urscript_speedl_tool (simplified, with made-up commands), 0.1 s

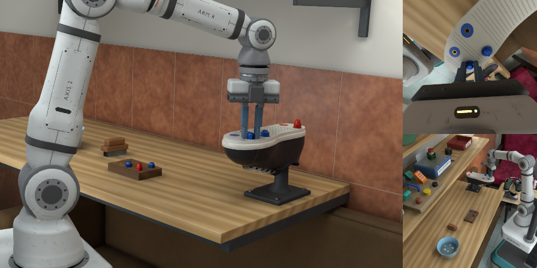R 124 290 1382, 0 100 0, 99 0 11, 17. Base. Camera 478, 1 21 98, 100 -4 0

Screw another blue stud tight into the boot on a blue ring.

speedl(in_tool([0.000, 0.000, 0.000, -0.01, 0.00, 0.94]), a=5)
rq_move(255)
set_base([0.000, 0.000, 0.00])
